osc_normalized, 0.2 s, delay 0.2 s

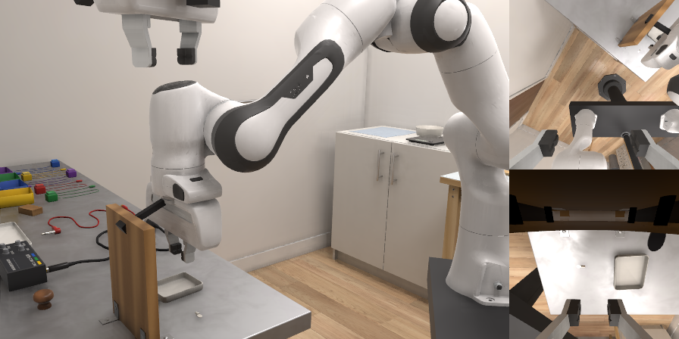R 598 38 118, 0 -1 -100, 81 -58 0, 29. L 481 293 449, 0 0 -100, 0 -100 0, 80. Camera 243 760 452, 29 -93 -23, -96 -29 0

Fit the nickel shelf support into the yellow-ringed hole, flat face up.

[-0.059, 0.011, -0.162, 0.003, 0.001, -0.032, 0.27, -0.001, 0.001, 0.000, 0.000, 0.000, 0.000, -1.00]
